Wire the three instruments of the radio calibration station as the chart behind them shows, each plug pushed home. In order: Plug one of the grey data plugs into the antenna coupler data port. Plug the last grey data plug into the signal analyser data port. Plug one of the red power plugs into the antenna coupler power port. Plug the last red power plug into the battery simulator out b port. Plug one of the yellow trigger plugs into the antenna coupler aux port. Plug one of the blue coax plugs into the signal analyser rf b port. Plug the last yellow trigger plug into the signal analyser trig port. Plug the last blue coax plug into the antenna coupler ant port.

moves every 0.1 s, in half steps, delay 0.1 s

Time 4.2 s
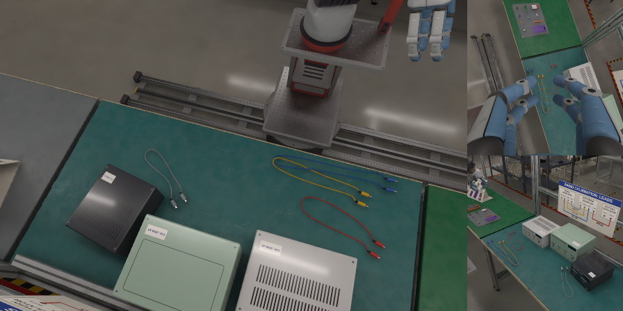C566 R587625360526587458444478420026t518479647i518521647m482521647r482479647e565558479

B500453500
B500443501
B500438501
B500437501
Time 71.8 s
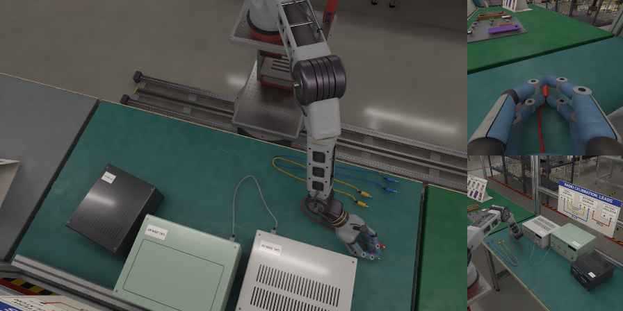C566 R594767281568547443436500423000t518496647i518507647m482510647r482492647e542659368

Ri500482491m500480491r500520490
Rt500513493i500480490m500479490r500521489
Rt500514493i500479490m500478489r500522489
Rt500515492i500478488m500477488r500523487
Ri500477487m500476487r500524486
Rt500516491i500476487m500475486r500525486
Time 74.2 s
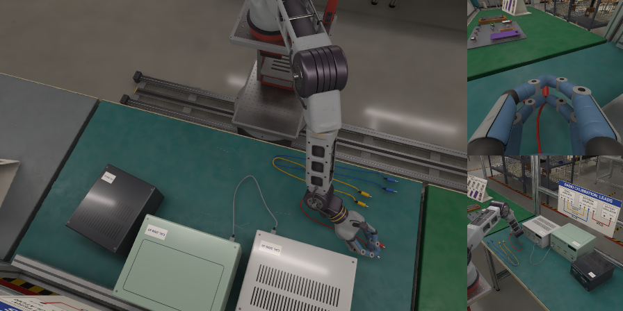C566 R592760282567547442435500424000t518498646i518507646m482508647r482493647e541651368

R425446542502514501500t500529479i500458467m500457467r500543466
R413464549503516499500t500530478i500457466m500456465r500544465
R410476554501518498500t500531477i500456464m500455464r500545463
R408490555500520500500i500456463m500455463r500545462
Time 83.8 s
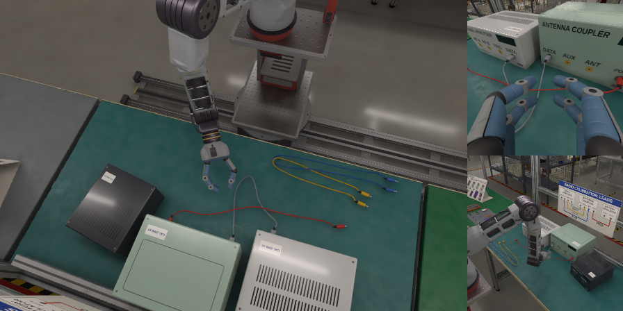C566 R479746332521550416403500476026t518479646i518521646m482521646r482479646e468620390

R591502491500458500500
R588504480500458500500
R585504469501458498500
R581506457501458498500
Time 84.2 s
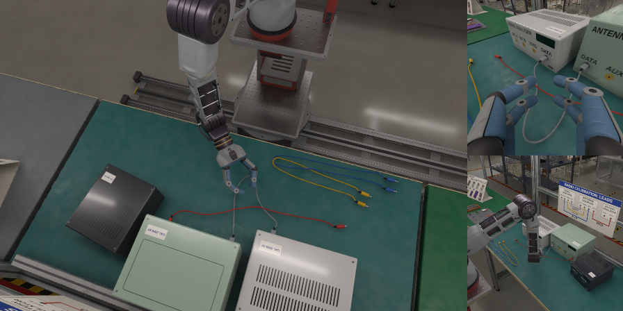C566 R498746330544550426414500449026t518479646i518521646m482521646r482479646e474621387

R575508447500458500500
R573508443498458499500
R575508442498460499500
R580510447500460500500
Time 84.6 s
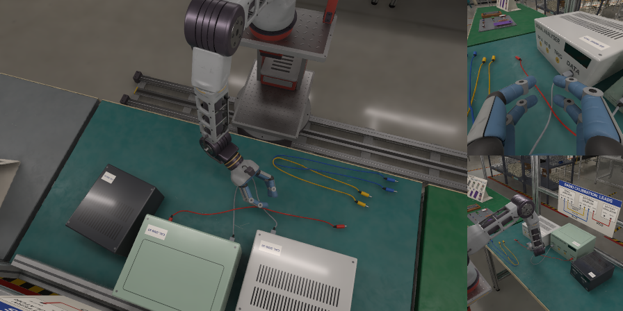C566 R514748320564549442433500426026t518479646i518521646m482521646r482479646e482625381

R585512450500460500500
R589516455500460500500
R596518459500460500500
R602520464500460500500
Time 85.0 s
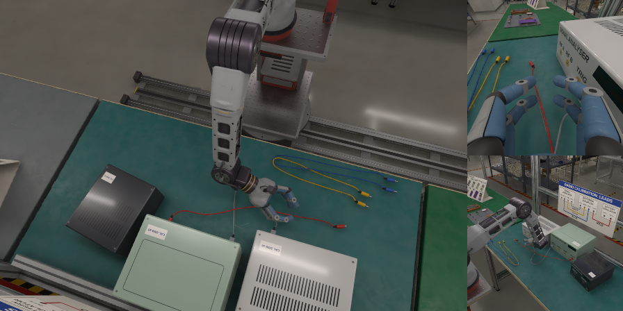C566 R529750311577549459453500412026t518479646i518521646m482521646r482479646e492633374

R605522471500462500500
R603524479498468499500
R597522485498472499500
R583520488500478500500
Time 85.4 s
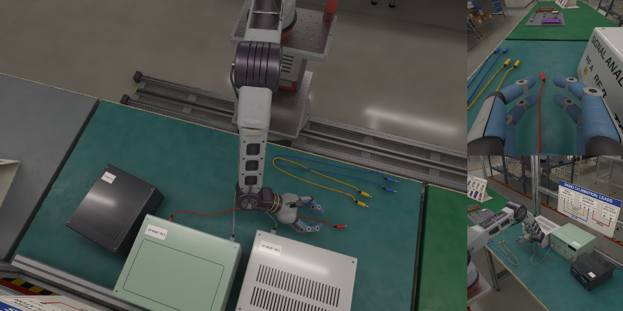C566 R553755305585549483480500402026t518479646i518521646m482521646r482479646e505644369

R570516492500486500500
R552512494
R539510497498498499500
R523506497
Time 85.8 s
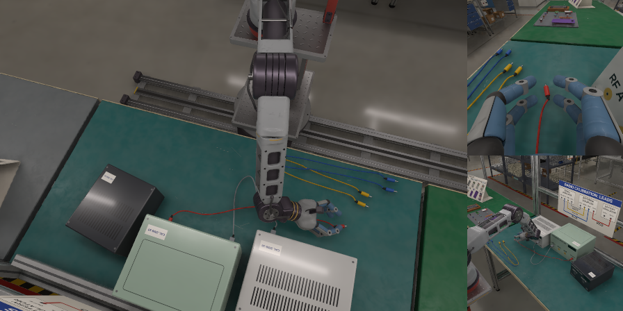C566 R566758304587549491489500401026t518479646i518521646m482521646r482479646e515652367

R507502500500500500500
hold
hold
hold
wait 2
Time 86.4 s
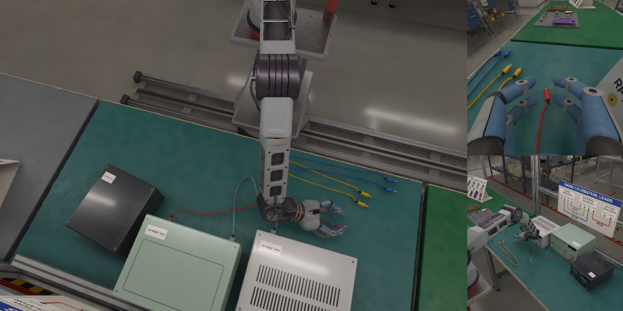C566 R568759304587549491489500401026t518479646i518521646m482521646r482479646e517653366

R505512496t500503500i500498500m500497500r500503500
R511526493500502500500t500504499i500495499m500495499r500505499
R511534493t500512496i500483494m500483494r500517494
R507532495499502497500t500501500i500499500m500499500r500501500
R505526499t500504499i500495499m500494498r500506498
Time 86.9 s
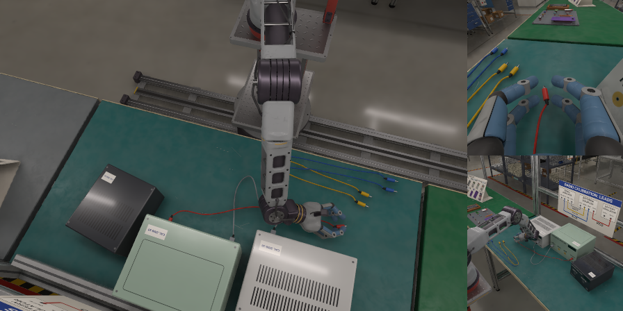C566 R569763302587549490489500401015t518484645i518515645m482515645r482485645e518657366

R504520500t500495502i500508503m500508503r500492503
Ri500505502
R500504500m500506502
hold
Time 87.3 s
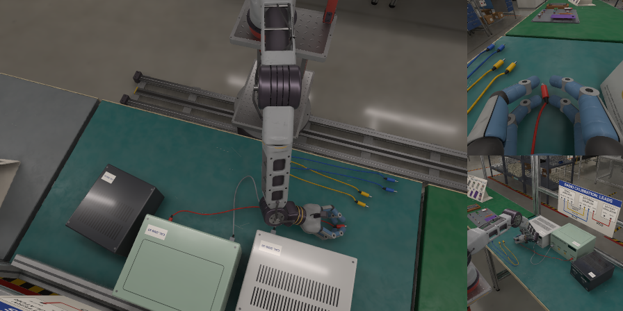C566 R570767302587548490488500401017t518484646i518516646m482516646r482484646e518662366

Rt500501500i500499500m500499500r500501500
Rt500504500i500496500m500496500r500504500
hold
Rt500504500i500496500m500496500r500504500
Rt500504500i500496500m500496500r500504500
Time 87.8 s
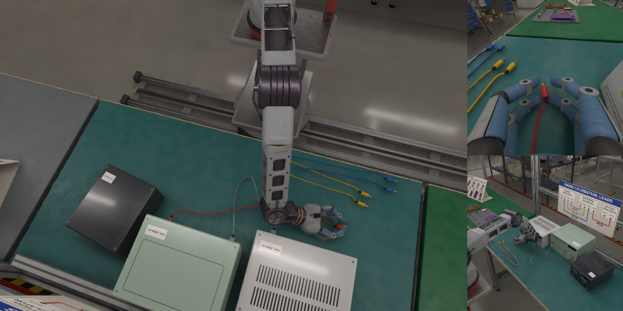C566 R570767302587548490488500401014t518486646i518515646m482515646r482485646e518662366

Rt500504500i500496500m500496500r500504500
Rt500504500i500496500m500495500r500504500
Rt500504500i500496500m500495500r500504500
Rt500504500i500496500m500495500r500505500
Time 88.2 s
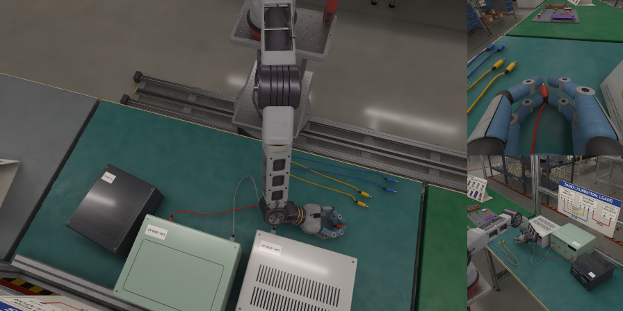C566 R570767302587548490488500401004t518490646i518511646m482512647r482489646e518662366

R500502500t500504501i500495501m500500499r500499500
Rt500501500i500498500m500498499r500501499
Rt500505498i500491496m500488496r500511496
Rt500506497i500491495m500488496
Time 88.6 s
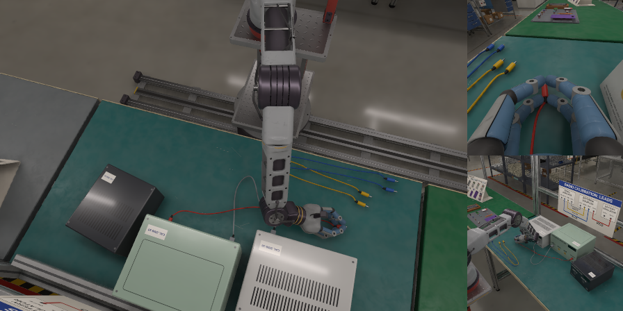C566 R570767302587548490488500401000t518494647i518508647m482511647r482490647e518662366

Rm500488496
Rt500506497i500491496m500487495r500511496
Rt500507497i500489495m500485494r500512495
Rt500508496i500488494m500484493r500514494
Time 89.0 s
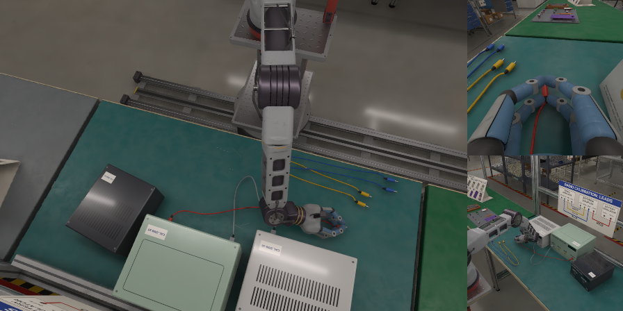C566 R570767302587548490488500401000t518494646i518506646m482510647r482492647e518662366

Rt500509496i500487494m500483492r500515493
Rt500510495i500486493m500482491r500516492
Ri500484492m500480491r500517492
Rt500511494i500483491m500479490r500518491
Rt500512494i500482491m500478489r500520490
Rt500513493i500481489m500477488r500521489
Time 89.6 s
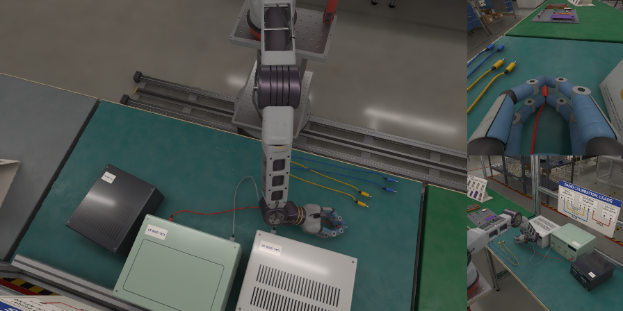C566 R570767302587548490488500401000t518495646i518506646m482509647r482492646e518662366

Ri500480489m500476487r500522488
Rt500514492i500478488m500475486r500523487
Rt500515492i500477488m500474486r500524487
Rt500516492i500476487m500473485r500525486
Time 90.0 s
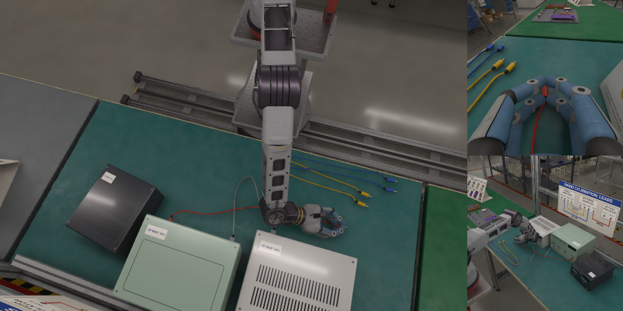C566 R570767302587548490488500401000t518495646i518506646m482509647r482492646e518662366

Rt500516491i500475485m500472484r500526485
Rt500517490i500474484m500470483r500527484
Rt500518489i500473483m500469482r500529483
Rt500519489i500472482m500469481r500530482
Ri500471481m500468480r500531481
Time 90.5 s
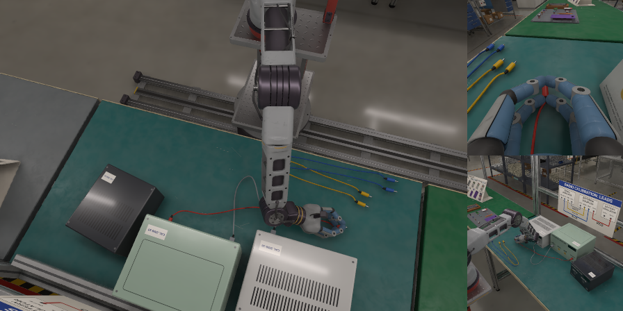C566 R570767302587548490488500401000t518496646i518505646m482508647r482492646e518662366

Rt500520488i500470481m500467479r500532480
Rt500521487i500469479m500466478r500533479
Rt500522487i500468479m500465477r500534478
Rt500522486i500467478m500464476r500535477
Rt500523485i500466476m500463475r500536476
Rt500524485m500462474r500536475
Rt500524484i500464474m500461473r500537474
R500498500t500525483i500464473m500460471r500538472
R496482502t500526483i500463472m500459470r500539471
R488460505500502500500t500526482i500462471m500459469r500540470
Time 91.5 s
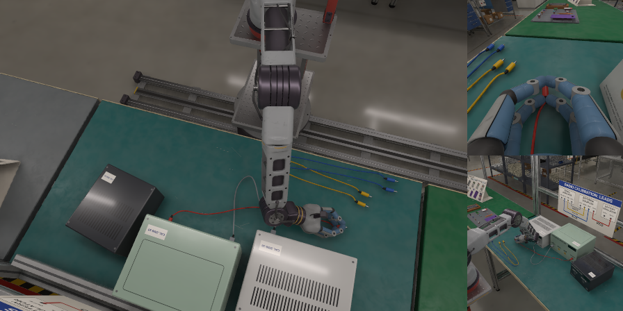C566 R570767302587548490488500401000t518496645i518505646m482508647r482493646e518661366

R471438511500506500500t500527482i500461470m500458468r500541469
R452430518500512500500t500528481i500460469m500457467r500542468
R432436530500518500500t500528480i500459468m500456466r500542467
R415450538502522501500t500529480i500459467m500456465r500543466
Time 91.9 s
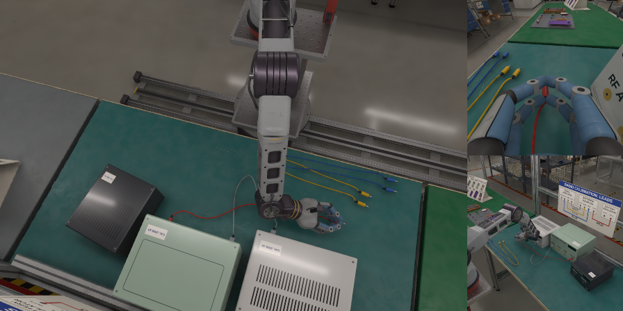C566 R565756304586548486484500401000t518496645i518505646m482508647r482493646e514648367

R405466544502524501500t500529478i500458465m500455463r500544464
R401478547500526500500t500530478i500457464m500454462r500545463
R401488547500528500500i500457463m500454461r500545462
R399494546502530501500t500531477i500456462m500453460r500546461
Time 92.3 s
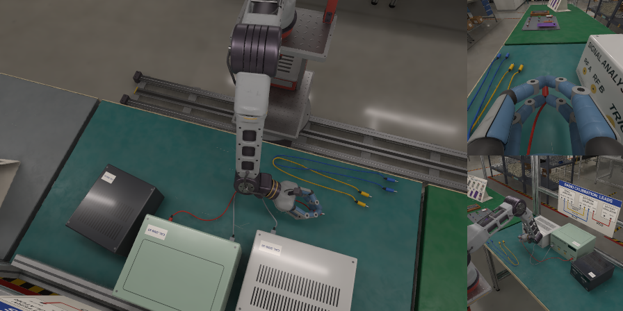C566 R546748313583549471467500406000t518497645i518505646m482508647r482493646e503633372

R399498546502532501500
R398502547500532500500
R400504548500534500500
R399504546502536501500
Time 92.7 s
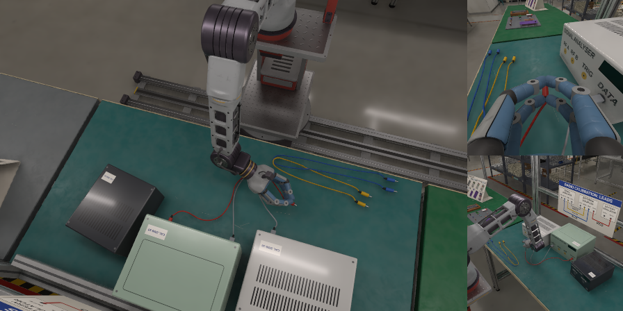C566 R526747322574549454447500415000t518497645i518505646m482508647r482493646e489627378

R401502547502536501500
R398502547500536500500
R400502548500536500500
R401502547502538501500
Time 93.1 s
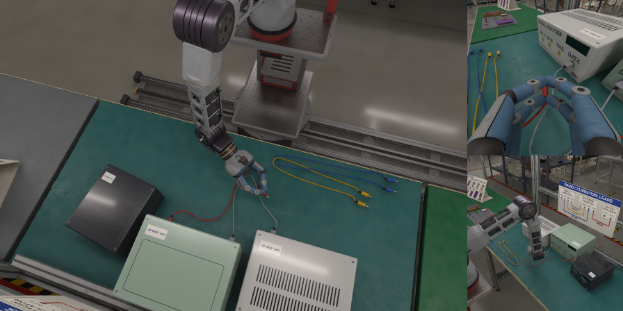C566 R505748331560549437427501431000t518497645i518505646m482508647r482493646e475624385

R401504547502538501500
R401504547500538500500
R401502547500538500500
R402502545502538501500
